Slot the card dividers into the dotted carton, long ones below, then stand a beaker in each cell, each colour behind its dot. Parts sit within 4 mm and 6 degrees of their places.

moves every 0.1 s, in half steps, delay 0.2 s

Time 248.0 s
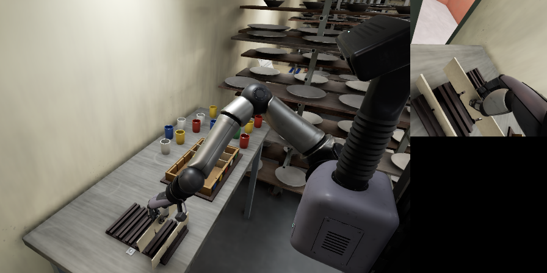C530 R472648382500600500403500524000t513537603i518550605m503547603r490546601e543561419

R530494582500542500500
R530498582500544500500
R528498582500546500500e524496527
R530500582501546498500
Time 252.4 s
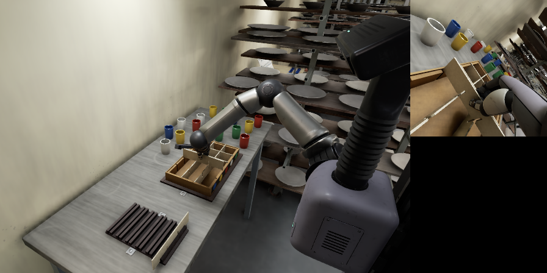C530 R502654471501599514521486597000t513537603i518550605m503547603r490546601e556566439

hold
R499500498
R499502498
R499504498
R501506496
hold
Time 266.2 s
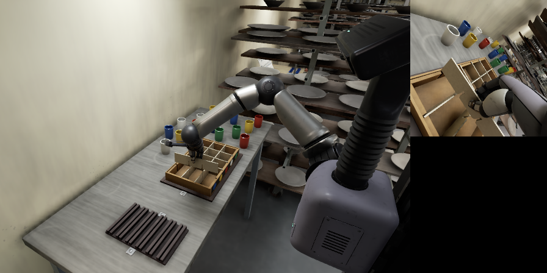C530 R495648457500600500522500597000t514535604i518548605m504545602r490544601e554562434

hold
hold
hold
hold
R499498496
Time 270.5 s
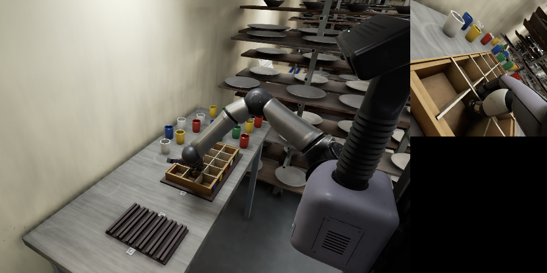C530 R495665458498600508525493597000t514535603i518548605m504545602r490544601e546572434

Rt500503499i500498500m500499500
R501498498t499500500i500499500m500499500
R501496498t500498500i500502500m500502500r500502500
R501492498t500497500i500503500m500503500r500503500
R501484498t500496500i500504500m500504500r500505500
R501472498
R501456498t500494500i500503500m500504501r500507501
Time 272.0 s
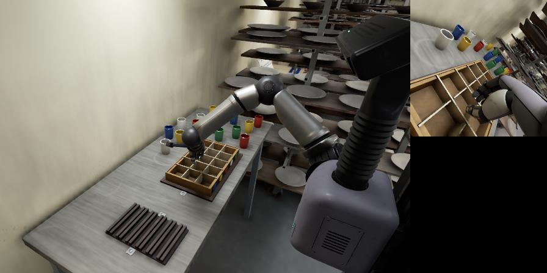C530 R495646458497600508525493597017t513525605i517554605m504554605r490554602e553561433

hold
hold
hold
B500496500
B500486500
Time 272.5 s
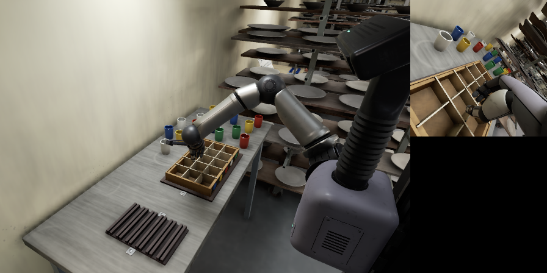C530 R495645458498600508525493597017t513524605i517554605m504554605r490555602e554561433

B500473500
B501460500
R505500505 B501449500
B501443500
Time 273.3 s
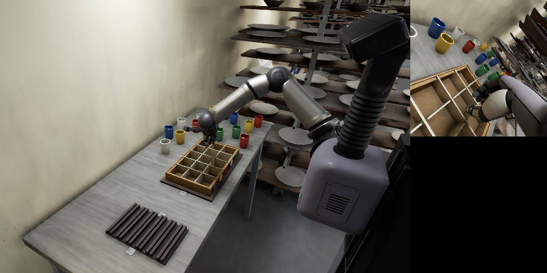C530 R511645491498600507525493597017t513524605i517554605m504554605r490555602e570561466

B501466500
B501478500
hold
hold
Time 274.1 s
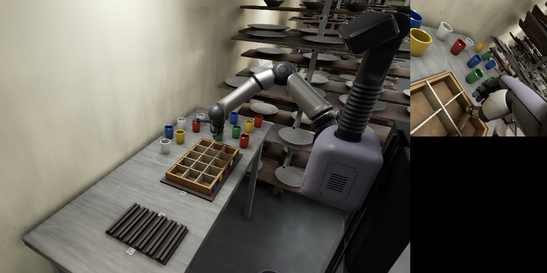C530 R517644504498600508525493597017t513524605i517554605m504554605r490555602e576561480

hold
hold
hold
Rt500495501i501506502m500503501r500499500
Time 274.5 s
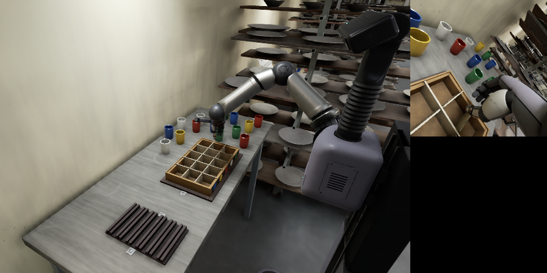C530 R518645505498600507525493597017t513524605i517554605m504554605r490555602e577561480

Rt500484502i501518503m500512502r500489493
Rt500473500i502527500m501524501r501481478
Rt500471498i502525498m501529500r502480462
Rt500479497i501519497m501524498r501490463
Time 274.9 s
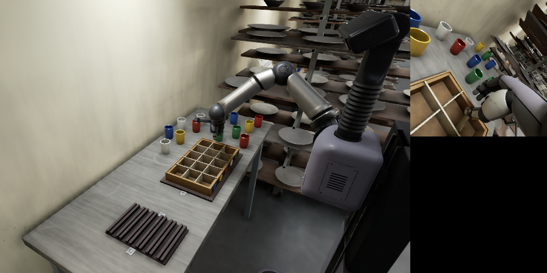C530 R518645505498600508525493597035t512515606i518566608m504561607r490548598e577561480

Rm501514498
hold
Rr500501496
R502498501t500504501i500495501m500496500
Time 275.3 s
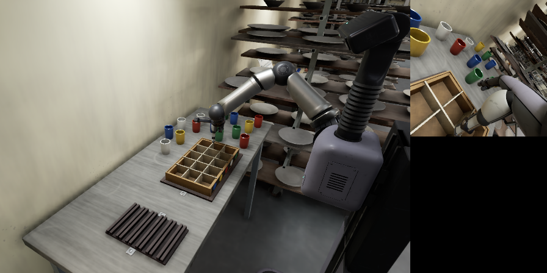C530 R518645505498600508525493597081t512491604i520588605m505589606r491533557e577561480

R505498514500498500500t500511501i500489501m500488500
R508498533498494499500t500508501
R514498564496484499500t500505500m500496500
R519500590495476497500t500503500i501500499m500497500
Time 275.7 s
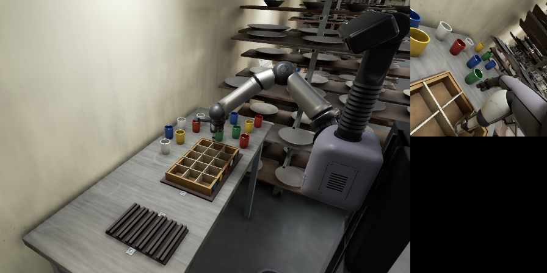C530 R518645508498600507523494597067t513499605i519577607m505580606r491534555e578561481

R524500612495472497500t500502500i500503500e553520549
R526502619495470497500t500506501i500499500m500495500r500500498e554528552
R524508618494470498500t500502500i500499500m500499500r501500500
R522516605494472498500t500505500i500497500m500498500r500500499
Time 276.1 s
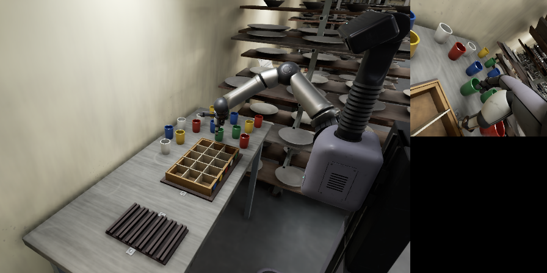C530 R521645523499600503510497599064t513501605i520578606m505577606r491534555e583562487

R517522575497480497500t500498500i500502500m500500499r500500501
R509524544t500498500i500501500m500501500
R504516518
hold
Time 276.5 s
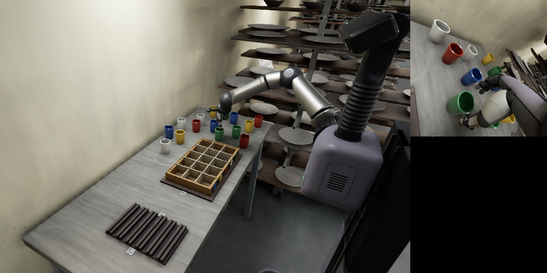C530 R525649542500600500494500600061t512503605i520578606m505576605r491534555e590570495

hold
hold
R501512498t500502500i500498500m500495500
R498528499
R498540499i500497500m500495500
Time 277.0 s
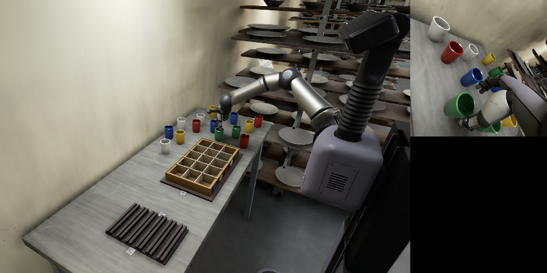C530 R525650543500600500494500600062t512502605i520577606m505577606r491534555e589570495

R498540499t500502500m500495500
R501532498i500498500m500495500
R501520496t500502500i500497500m500495500
Rt500502500m500495500
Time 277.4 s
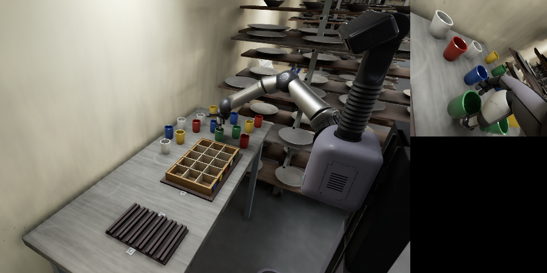C530 R524656543500600500494500600056t513504605i520574606m505571606r491534555e587573495

Ri500498500m500494500
Rt500502500i500497500m500494500
R501498498t500503500m500500499
Rt500498500i500497500
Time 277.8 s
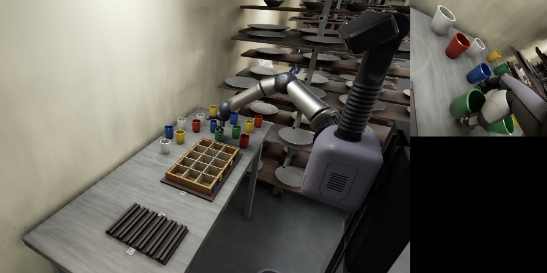C530 R524659543500600500494500600050t513506605i520572606m505565606r491534555e586575495

Ri500496500m500502500
hold
Rt500498499i500495499
Rt500498500i500495500
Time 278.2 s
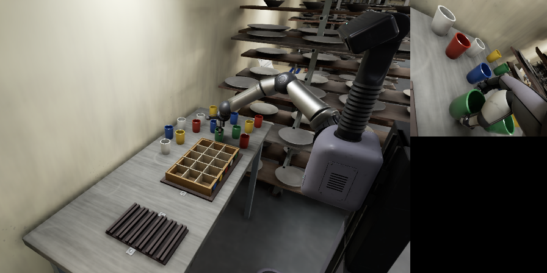C530 R524659543500600500494500600049t513505605i520567606m505565605r491534555e586575495

R501496498i500494500
R501488498i500495500e511500505
R501474498t500504500i500499500m500498500e514492504
R501456496t500509500i500499499m500496499r500500499
R501438496500498500500t501513499i500497499m500494498r500500497
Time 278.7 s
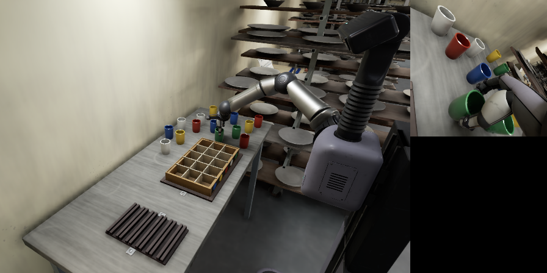C530 R524658543500600500494500600048t512503605i520561606m505565606r491534555e586575495

R500418494500496500500
R500406485500492500500t501511499i500493499m500493499
R495416455500486500500t500508499i500493499m500493500r500500498e537456491
R494442438500484500500t499503501i500497501m500498502r500500503
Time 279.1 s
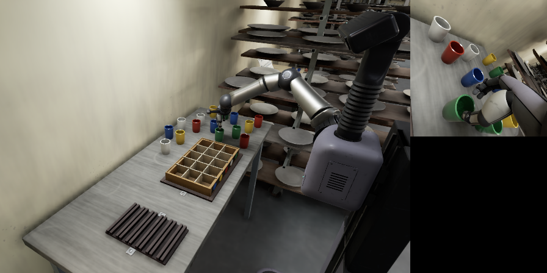C530 R524649543500600500493500600033t513514604i520559605m505560604r491534553e590570495

R494472453t499502500i500498501m500498501
R497490479t499502501i500498501m500497501
Rt500505500i500496500m500495500
Rt500505500i500495500m500495500
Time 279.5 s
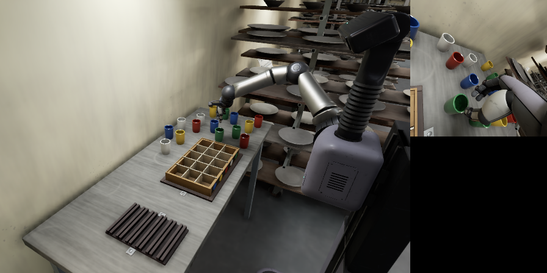C530 R524637535500600500485500599021t513520604i520553605m505555605r491534555e595563494

R501498498t500506500i500495500m500495500
Rt500505500i500495500m500495500
Rt500505500i500495500m500495500
Rt500505500i500495500m500495500
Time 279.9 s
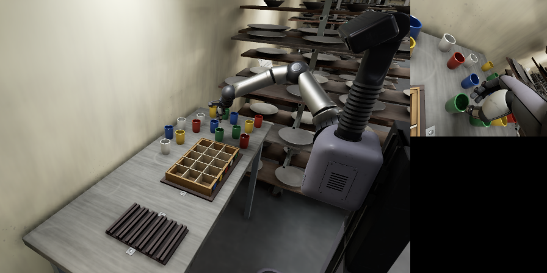C530 R524637535500600500485500599011t513525605i520549605m505550605r491534555e595563493

Rt500505500i500496500m500495500
Rt500496500i500507500m500508500
R501500498t500486500i501520501m500518500
R502504501t500477500i501525500m500522500
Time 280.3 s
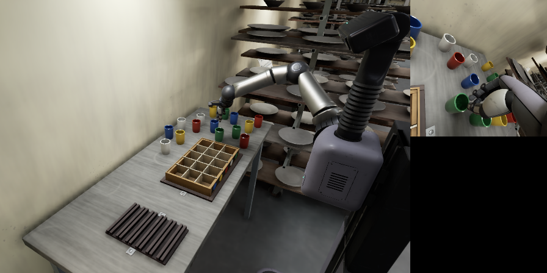C530 R524637535500600500485500599000t513531605i520543606m505544606r491534555e595563493

R501508502t500475500i500524500m500523500
R503512505500498500500i499518499m500518500
R502516507
R504520509
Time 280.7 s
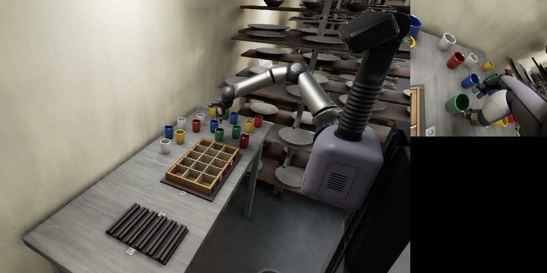C530 R524638535500600500485500599048t513508605i521569606m505569606r491534555e595564494

R503522511500498500500
R503522511
R501522511502496501500
R503524511
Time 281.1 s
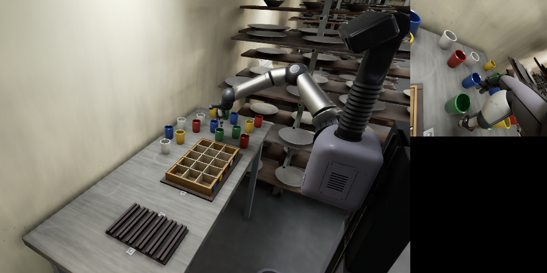C530 R524642537500600500484500599062t513502605i520577606m505576606r491534555e594565494

R503524511
R503520511499498502500
R502518509
R502514507500498500500
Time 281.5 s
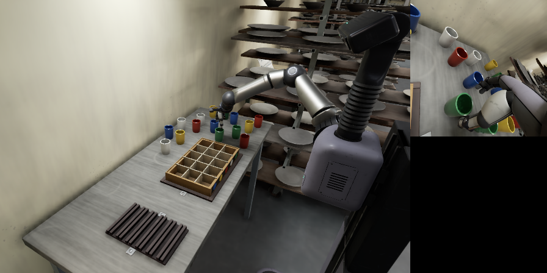C530 R524646539500600501482500598062t513502605i520577606m505577606r491534555e593567495

R503510505
R501506502
hold
hold
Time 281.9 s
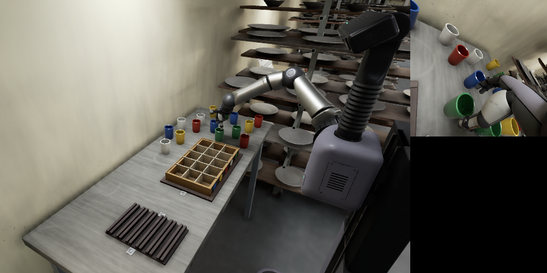C530 R525649541500600500481500598062t513502605i520577606m505577606r491534555e593569496

hold
R501512498t500504500i500497500m500495500
R499526498
R501538498t500504500i500497500m500495500e490522506
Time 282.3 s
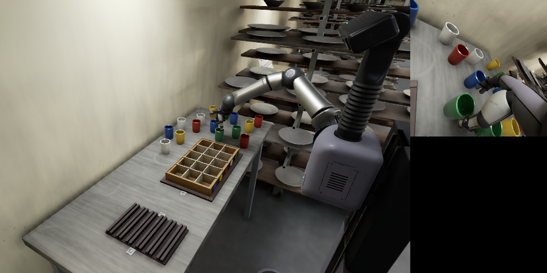C530 R525650541500600500481500598061t513502605i520577606m505576606r491534555e592570496

R501540498t500504500i500497500m500495500
R501532496t500504500i500497500m500495500
R501520496i500496500m500495500
R499508496t500504500m500495500
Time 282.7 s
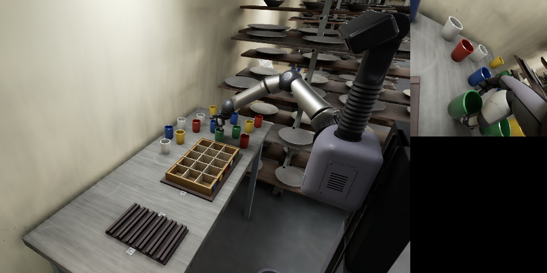C530 R525658542500600500481500598051t513507605i520573606m505569606r491534555e590573497

R501502498i500496500m500494500
Rt500499500i500496500m500499500
Ri500496500
Ri500495500
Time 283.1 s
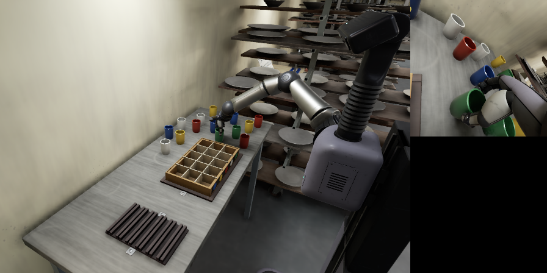C530 R525659541500600500481500598046t513509605i520569606m505566606r491534555e590574497

Ri500495500
Ri500494500
Rt500503499i500498499m500498499
Rt500508500i500498499m500496499r500500499
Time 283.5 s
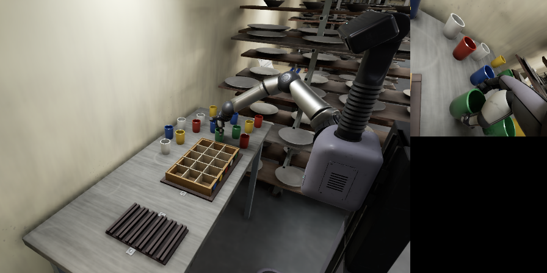C530 R525659542500600500481500598045t513507605i520564606m505566606r491534555e590574497

Rt500513499i499496499m500494498r500500497
Ri499495499
Rt501512499i499493499m500493499
R501496498r500500498
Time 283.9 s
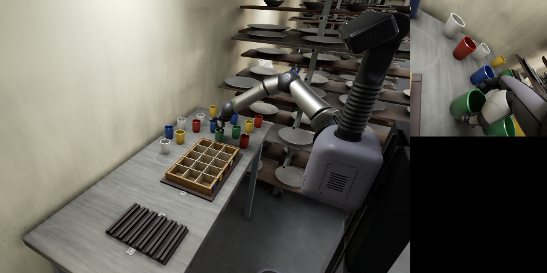C530 R525659542500600500481500598042t513510605i520564605m505564605r491534553e590574497

Rr500500498
Rr500500498
hold
Rr500501498
R501494496
R501486496
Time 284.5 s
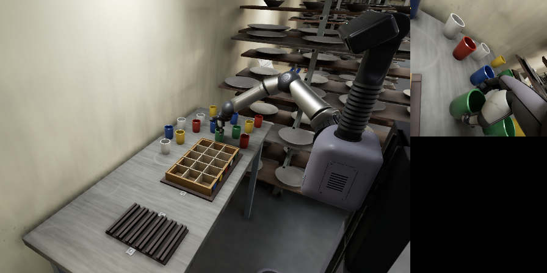C530 R525659542500600500481500598041t513509605i520563605m505564605r491534550e590574497

R501474496r500501498
R501458498
R501440496
R500420494500498500500
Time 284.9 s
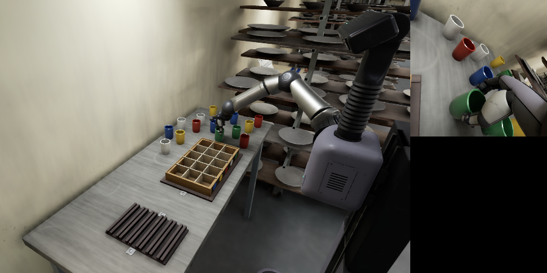C530 R525657541500600500481500598041t513509605i520563605m505564605r491535548e590573497

R500406485500496500500e535464495
R494416459500492500500
R491436425500490500500
R485462394500488500500
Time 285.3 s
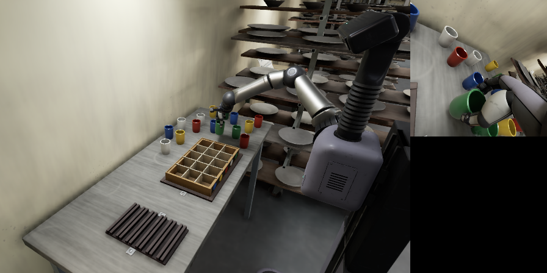C530 R525644541500600500480500598041t513509605i520563605m505564605r491536547e595567496

R481482377500488500500e500464477
R482496373500488500500
R484504382500488500500
R489510410
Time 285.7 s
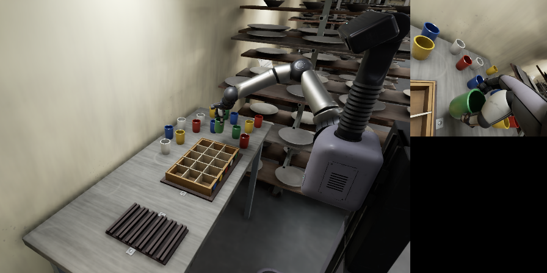C530 R522636525500600500473500596041t513509605i520563605m505564605r491536547e597560492

R493514442
R496510470
hold
R499500496
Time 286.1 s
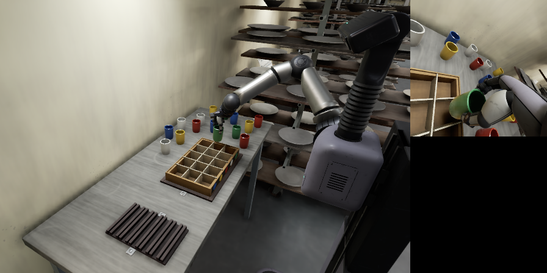C530 R520638508500600501468499595041t513509605i520563605m505564605r491536547e594556488

hold
hold
R499514498501500496500
R497532497502500494500
R497560497e469528506
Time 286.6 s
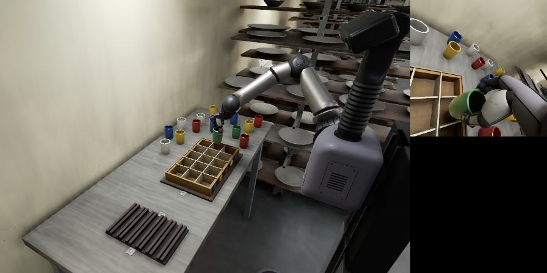C530 R520639506500600500468500595041t513509605i520563605m505564605r491536547e593556488

R499576498e466538510
R501576498
R501562498
R501542498
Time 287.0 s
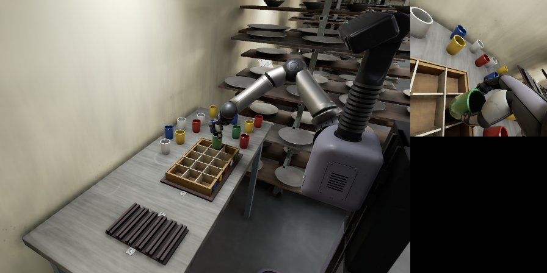C530 R520648506502600501468500595041t513509605i520563605m505564605r491536547e588560488

R501524498
R501510498
hold
hold
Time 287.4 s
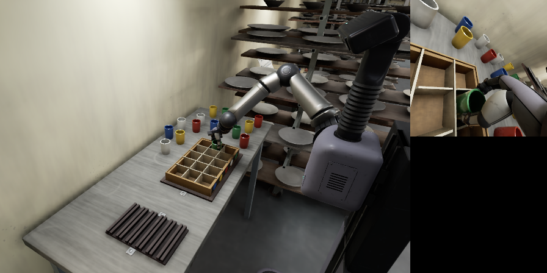C530 R520658507502600501468500595041t513509605i520563605m505564605r491536547e584565489

Rt500509499i500496499m500495498
R501498496t500503500i500499500m500498500
R501494496t500499500i500501500m500501500
R501490496t500498500i500502500m500502500
R501482498t500497500i500503500m500503500
R501472498t500496500i500504500m500504500
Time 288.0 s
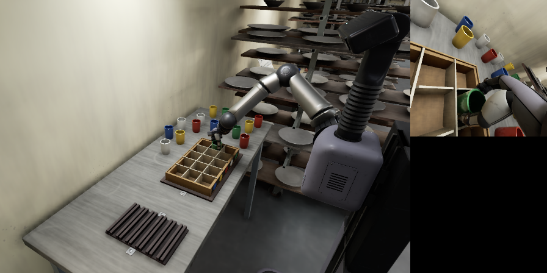C530 R520658506502600501468500595044t513508605i520564605m505565606r491536547e584564489

R504458501t500492500i500511500m500511500r500499504
R508448508t500495500i500510500
R525450531t500498500r500499504e548482513
R541462556r500499504e564492525
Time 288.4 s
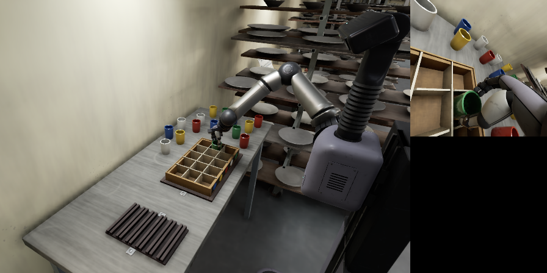C530 R520654507502600501468500595053t513503605i520569605m505570606r491536548e586562488

R557478579i500501500r500499504
R566490592499500502500
R569496597r500500502
R569498597499500502500e575522528
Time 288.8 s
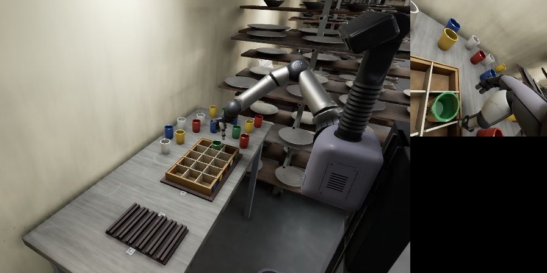C530 R526646516502600501468500595062t513501605i520576605m505577605r491534554e596560492

R569498597e572526525
R569500597e567528522
R565504592499500502500e557528519
R557510581e545528516
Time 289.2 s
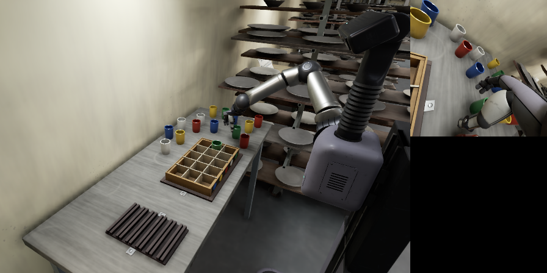C530 R538646534501600500468500595062t513501605i520576605m505577605r491534555e609563497

R542516559
R526518534
R511514513
R503506503
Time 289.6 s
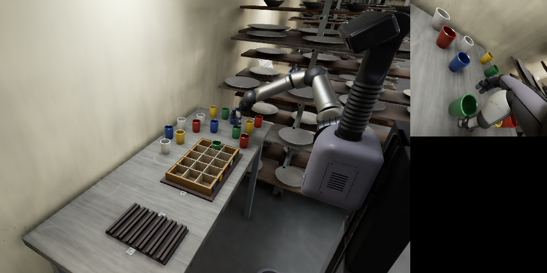C530 R548648549500600499468501595062t513501605i520576605m505577605r491534555e618568500

hold
hold
R499512498t500504500i500495500m500496500
R498528499m500495500
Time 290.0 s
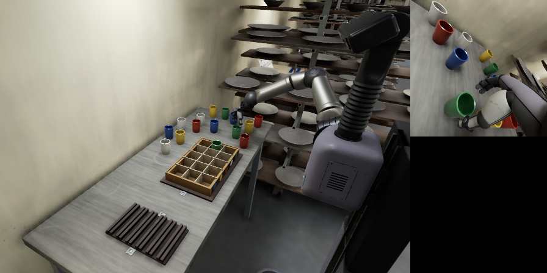C530 R550650551500600499468501595062t513501605i520576605m505577605r491534555e618570501

R498538499t500504500i500495500m500495500
R498540499t500504500i500495500m500495500
R499532498t500504500i500495500m500495500
R501520498t499504500i500495500m500495500
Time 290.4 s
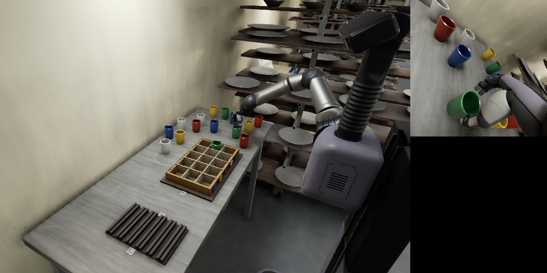C530 R549656552500600500468501595053t513506605i520571605m505571605r491534555e615572502

R501508498t499504500i500495500m500495500
Rt500504500i500495500m500495500
Rt500499500i500495500m500499500
Rt500503500i500499500m500499500
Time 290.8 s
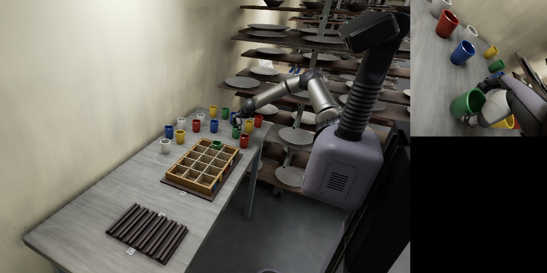C530 R549659552500600500468500595044t512509605i520566605m505566605r491534555e614573502

Rt501509499i499498499m500497499r500500498
Rt501514498i499497499m500495498
Rt501512499r500500497
Rt500512499i499493500m500493499
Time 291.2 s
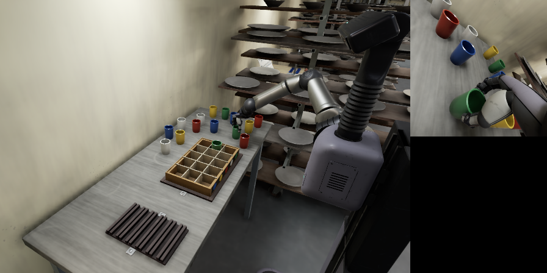C530 R549659552500600500468500595043t513510604i520565605m505566605r491534555e614573502

Rr500500498
Rr500500498
Rr500500498
R499498498
R499490498r500500498
R499478498
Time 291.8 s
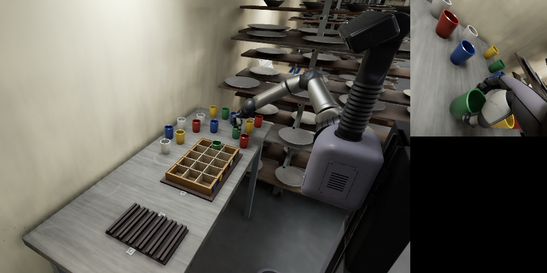C530 R549659552500600500468500595042t512510604i520564606m505565605r491534551e614573502

R501460498
R501444496i500494499r500501498e525484492
R501424496e530478489
R498410491e531472485
